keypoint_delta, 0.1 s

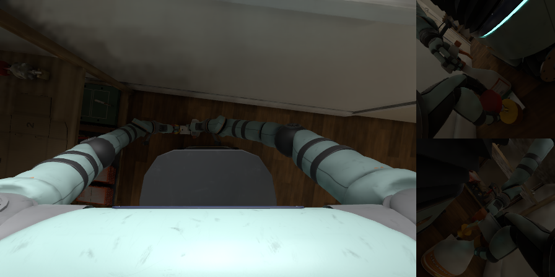R -69 810 44, -17 98 6, -98 -17 3, 25, tips 10 19 104, 16 56 105, 3 58 105. L -200 876 40, 8 99 6, -100 8 -2, 44, tips 12 -11 104, 17 -68 105, 3 -68 106. Base. Head 0 62. Camera 1036, 0 100 -1, 100 0 0

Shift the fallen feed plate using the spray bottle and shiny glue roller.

R506498497482498502512502500t503532486i500479492m501487495 L498500498514498501484501501t504463488i500524494m502514497 B500500500
